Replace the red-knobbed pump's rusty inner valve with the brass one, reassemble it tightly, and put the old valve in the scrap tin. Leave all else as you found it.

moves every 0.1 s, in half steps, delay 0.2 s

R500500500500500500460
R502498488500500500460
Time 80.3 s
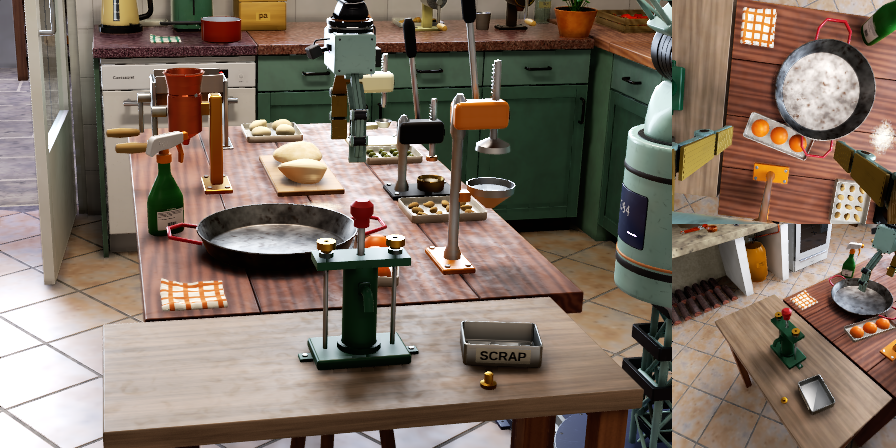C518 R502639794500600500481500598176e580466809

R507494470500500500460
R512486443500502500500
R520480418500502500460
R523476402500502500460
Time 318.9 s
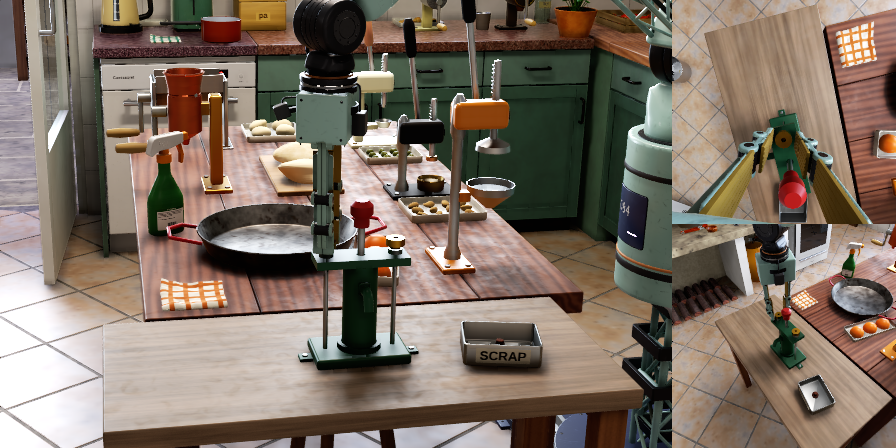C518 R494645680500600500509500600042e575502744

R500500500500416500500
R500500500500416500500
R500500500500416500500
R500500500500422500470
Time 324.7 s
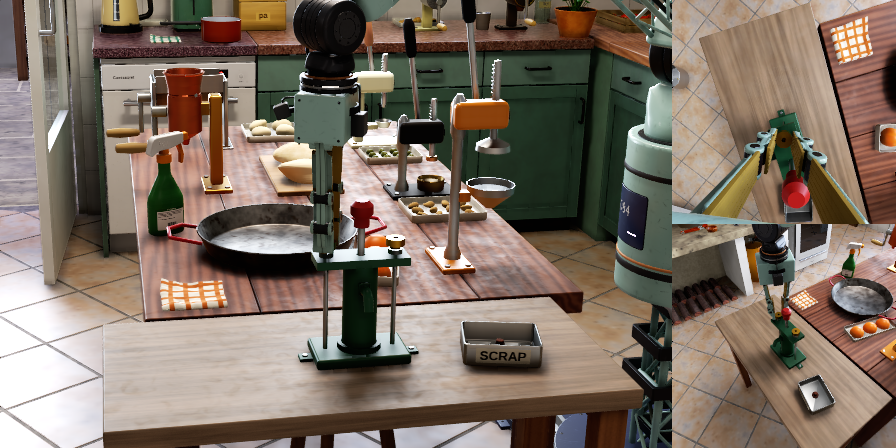C518 R494645680500600500523500597029e575502744

R500500500500512500500
R500500500500526500500
R500500500500524500500
hold
hold
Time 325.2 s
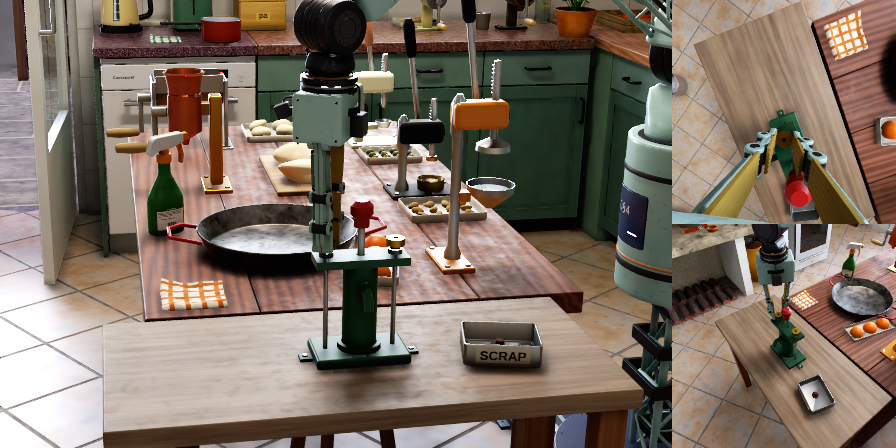C518 R494645680500600500529500596029e575502744

R500500500500504500515
hold
R500500500500504500500
hold
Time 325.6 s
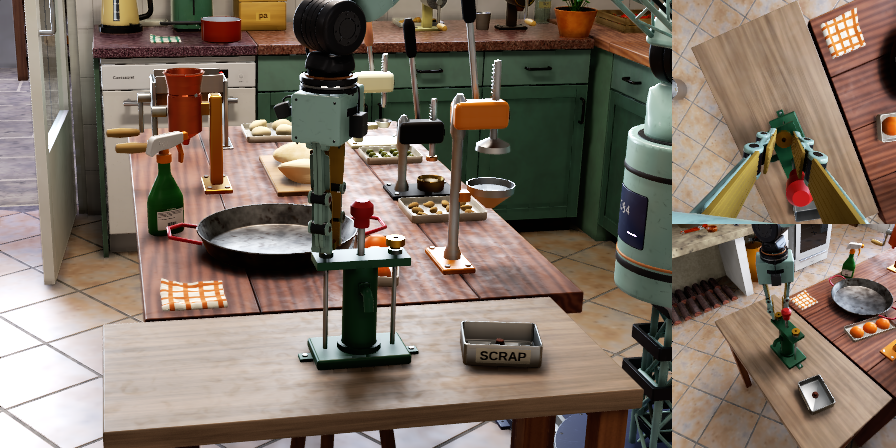C518 R494645680500600500533500594037e575502744

R500500500500496500500
R500500500500470500500
R500500500500440500500
R500500500500424500500
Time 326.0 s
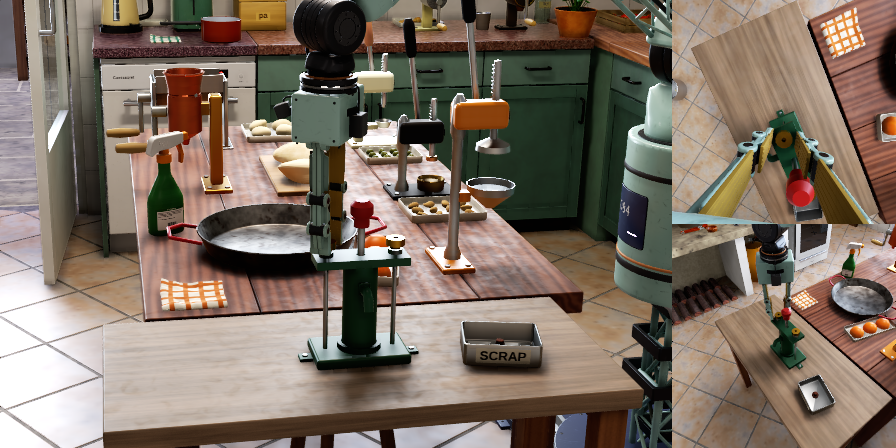C518 R494645680500600500531500595044e575502744

R502500501500426500518
R516496504500454500500
R533494508
R558492511
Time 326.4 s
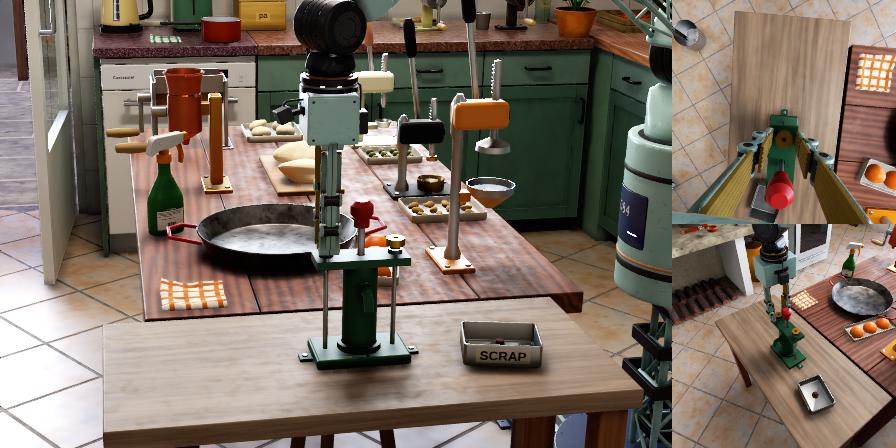C518 R494645680500600500480500598048e575502744

R577494516
R589496518
R587498517501498498500
R572504514501494498500
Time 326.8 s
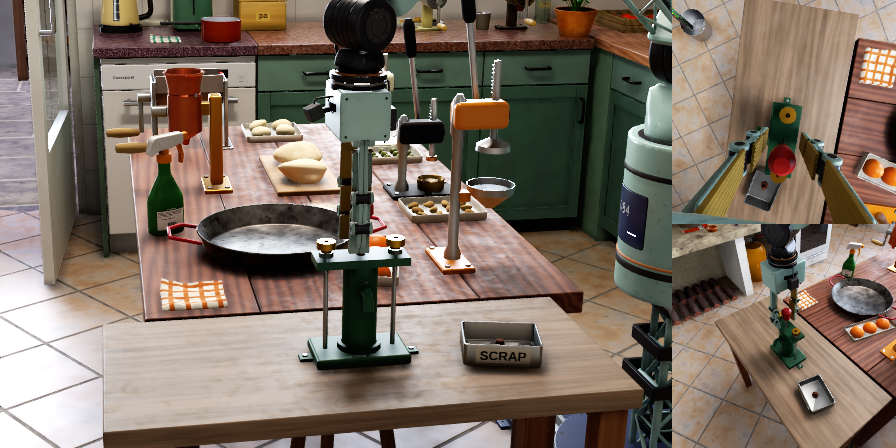C518 R507644683499600500478500598062e581494745

R551506512501488496500
R531506507503482497500
R514504503503478497500
R506502500501484496500
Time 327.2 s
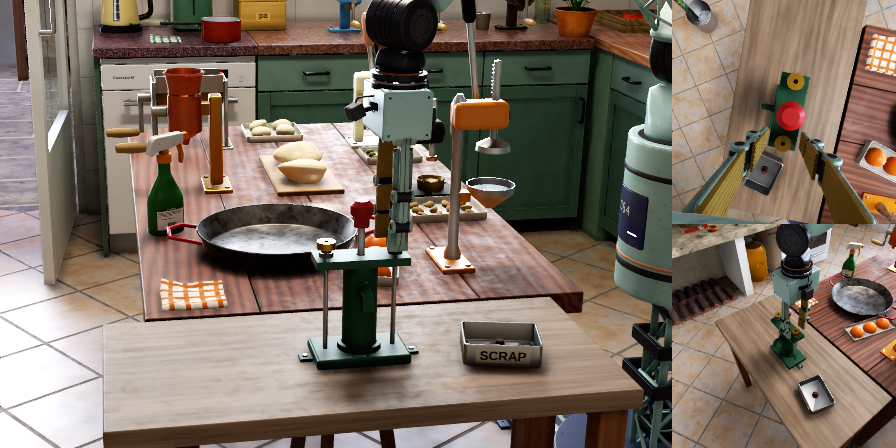C518 R521644686499600499472500596062e590484747

hold
hold
R500500500500500500460
R500500500500500500460
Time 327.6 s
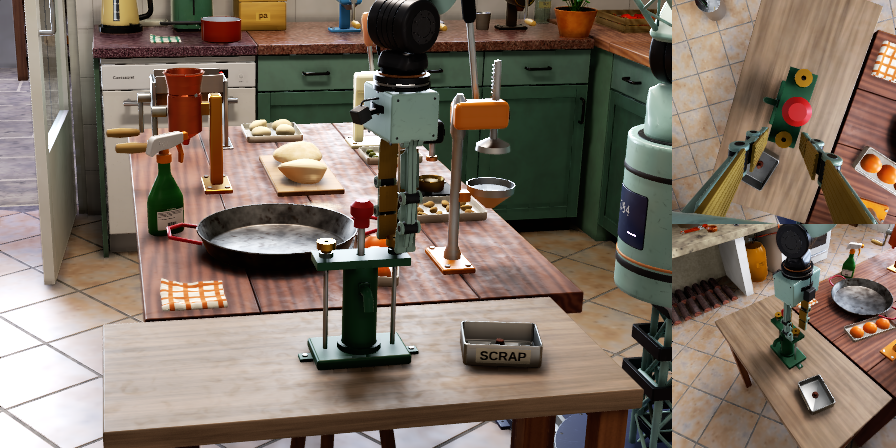C518 R522645686500600500463500593062e590484746

R500500500500500500460
R500500500500500500463
hold
hold
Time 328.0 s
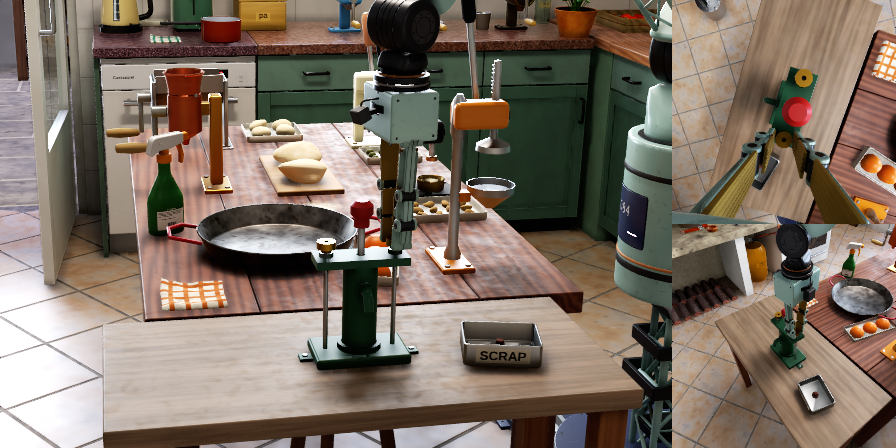C518 R522645686500600500463500593035e590484746

hold
hold
R500500500500522500500
R500500500500542500500
R500500500500550500500
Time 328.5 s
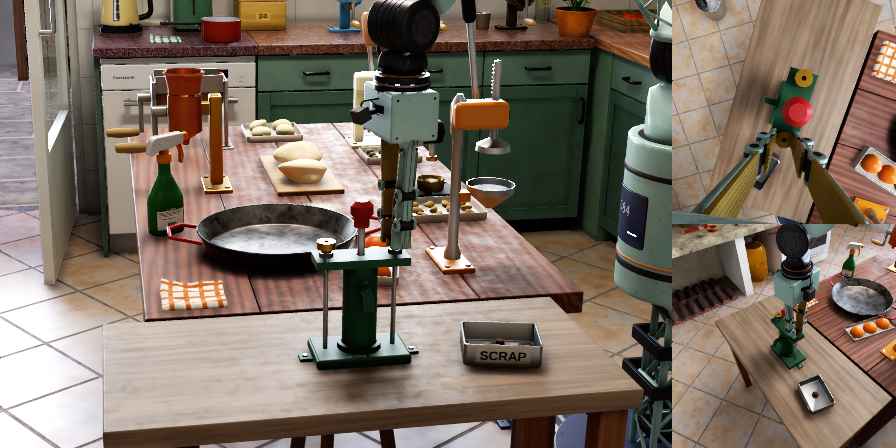C518 R522645686500600500463500593030e590484746

R500500500500550500500
R500500500500554500500
R500500500500552500500
R500498500500540500500
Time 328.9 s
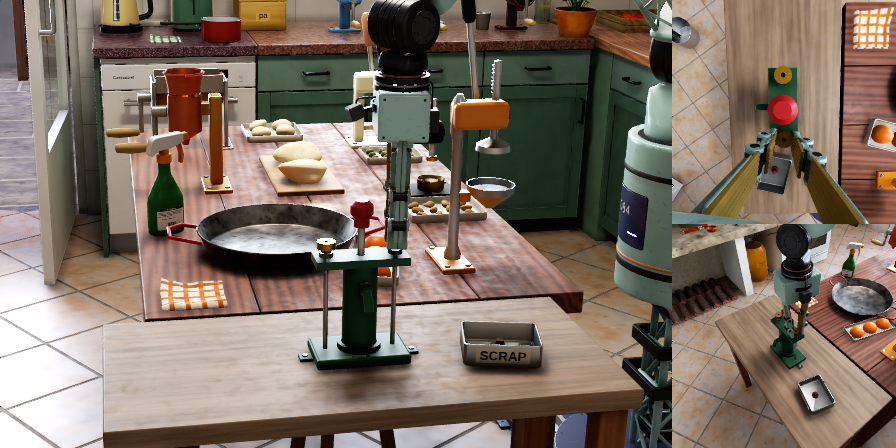C518 R522645686500600500495500600029e590485746

R500498500500528500500
R500500500500500500500
hold
hold
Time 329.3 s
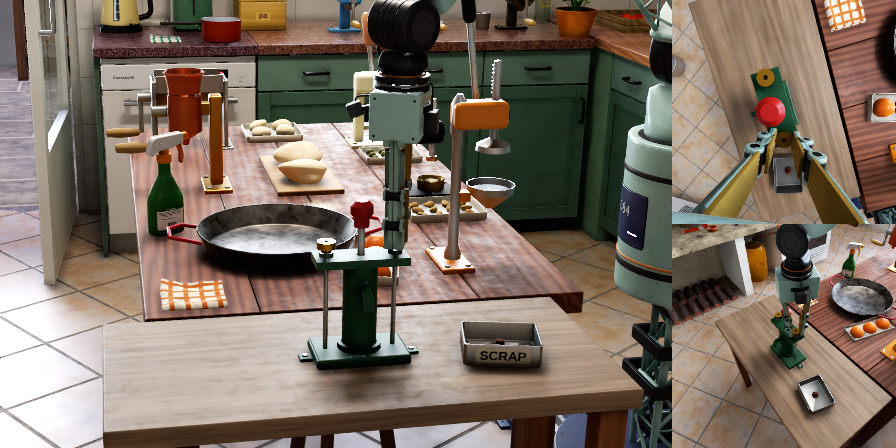C518 R522645686500600500522500598029e590485746

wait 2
R500500500500500500500
R500500500500514500500
R500500500500526500500
R500500500500524500500
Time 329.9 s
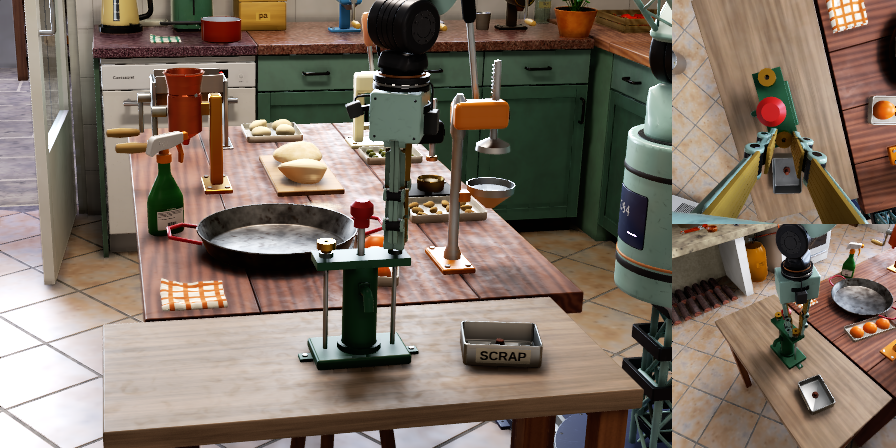C518 R522645686500600500520500598029e590485746

hold
hold
R500500500500506500515
hold
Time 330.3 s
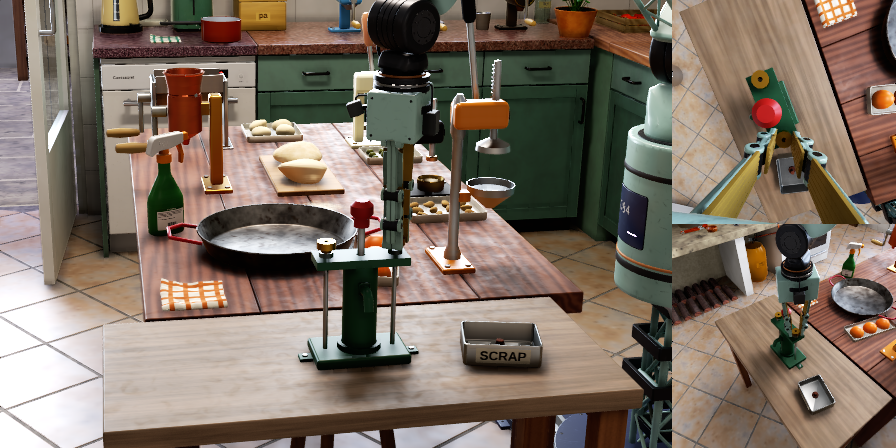C518 R522645686500600500530500595029e590485746

R500500500500504500500
hold
hold
hold
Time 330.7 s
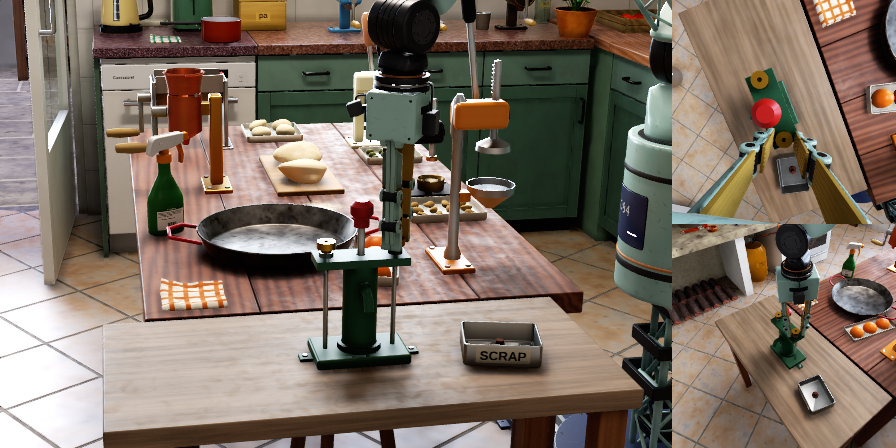C518 R522645686500600500531500595044e590485746

R500496500
R500480500
R504458501
R513428500
R521408501500500500516
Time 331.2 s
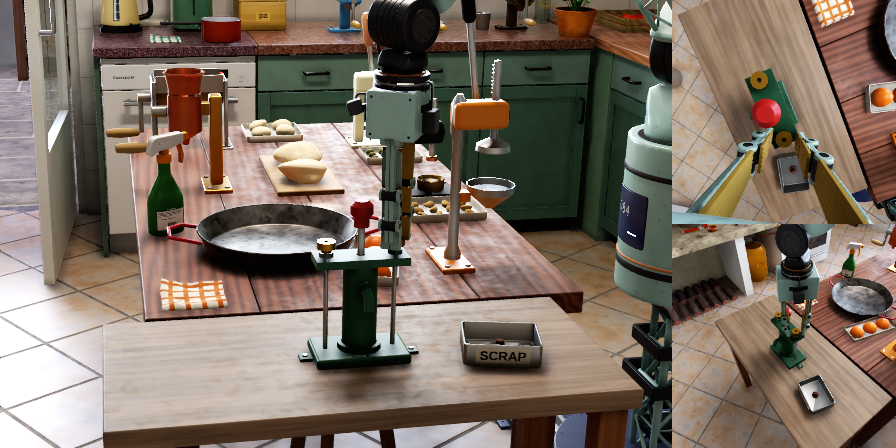C518 R522644686500600500532500595045e591484747

R524396505
R521402506
R515424506
R511448504
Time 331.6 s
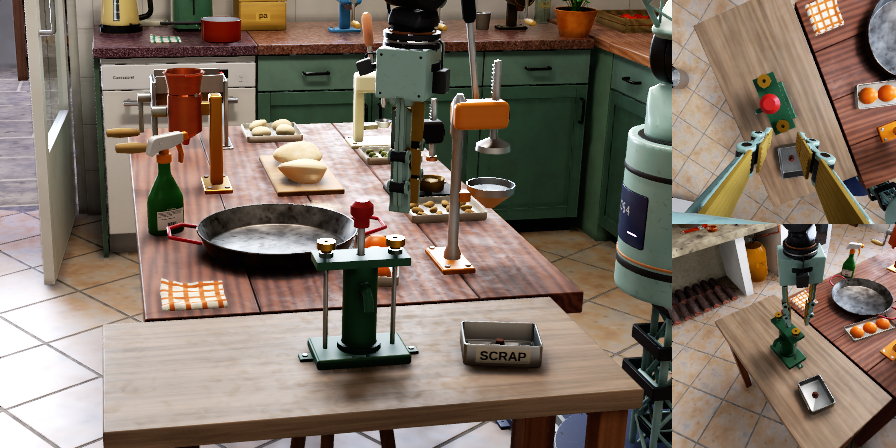C518 R525628686499600500532501595048e598474752

R506476502
hold
hold
hold
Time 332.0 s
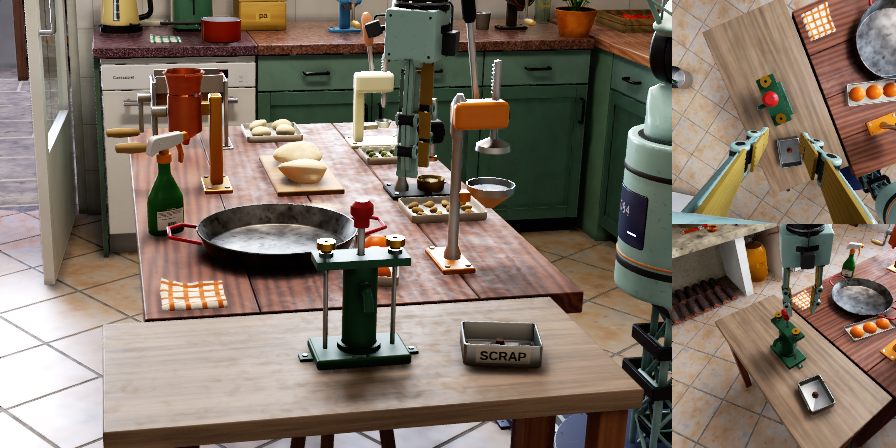C518 R528613687499600500532500595061e604468756

hold
hold
hold
hold
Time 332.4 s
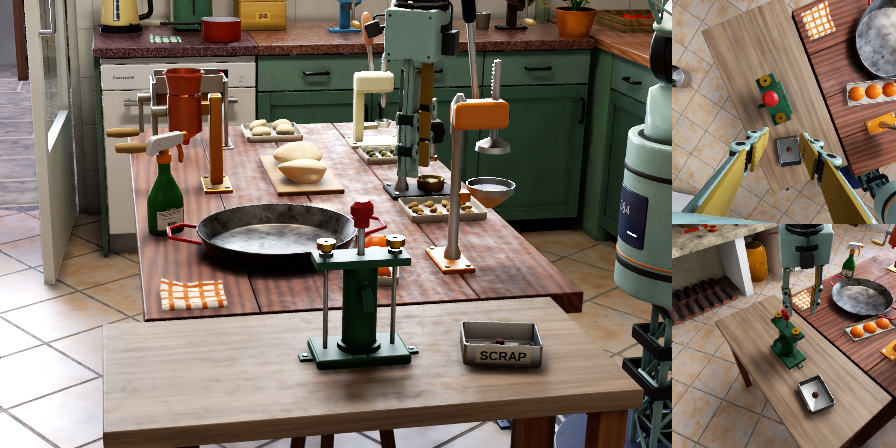C518 R528613687500600500532500595061e603468756

hold
hold
hold
hold
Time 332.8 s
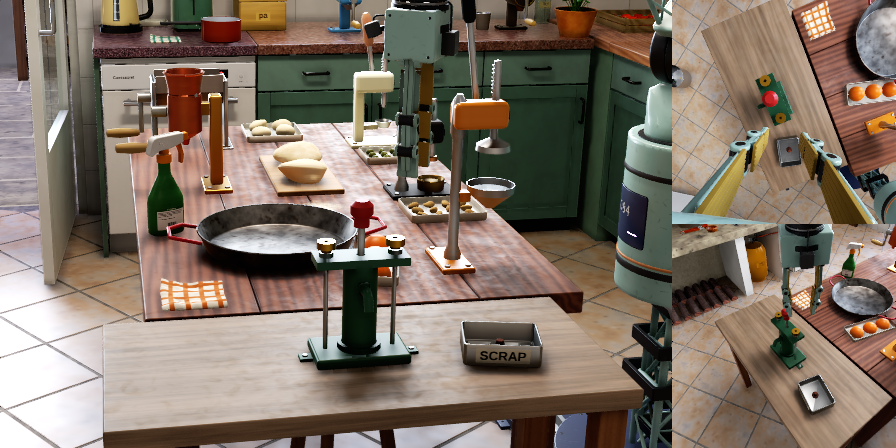C518 R528613687500600500532500595061e603469756

hold
hold
hold
hold
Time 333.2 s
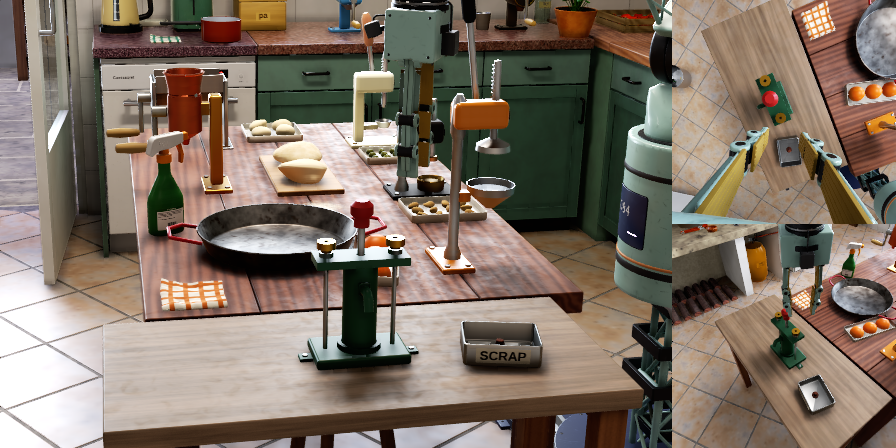C518 R528613687500600500532500595061e603469756

done
